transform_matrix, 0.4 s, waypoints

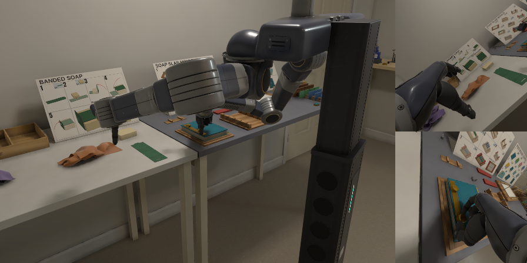R 489 -113 35, 4 -4 -100, 66 -75 6, 8, tips 18 30 106, 18 62 108, 6 46 63, -10 43 56, -22 42 51. L 472 363 223, 47 -28 -84, -72 43 -55, 96, tips 15 12 123, 21 -106 124, 4 -106 125, -13 -107 122, -28 -104 102. Base. Camera -330 941 583, 58 -73 -38, -79 -62 -2
right matrix: 0.754 0.655 0.038 0.489 0.656 -0.753 -0.042 -0.113 0.001 0.057 -0.998 0.035; gripper: 0.008; thumb: 0.018 0.030 0.106; index: 0.018 0.062 0.108; middle: 0.006 0.046 0.063; ring: -0.010 0.043 0.056; little: -0.022 0.042 0.051
left matrix: -0.518 -0.716 0.468 0.472 -0.856 0.433 -0.284 0.363 0.001 -0.547 -0.837 0.223; gripper: 0.096; thumb: 0.015 0.012 0.123; index: 0.021 -0.106 0.124; middle: 0.004 -0.106 0.125; ring: -0.013 -0.107 0.122; little: -0.028 -0.104 0.102
base: 0.000 0.000 0.000

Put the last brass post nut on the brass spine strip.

right matrix: 0.372 0.927 0.044 0.490 0.928 -0.372 -0.021 -0.113 -0.003 0.049 -0.999 0.036; gripper: 0.017; thumb: 0.017 0.024 0.107; index: 0.017 0.068 0.108; middle: 0.006 0.045 0.068; ring: -0.010 0.041 0.060; little: -0.021 0.040 0.053
left matrix: -0.518 -0.717 0.467 0.472 -0.856 0.433 -0.283 0.363 0.001 -0.546 -0.838 0.223
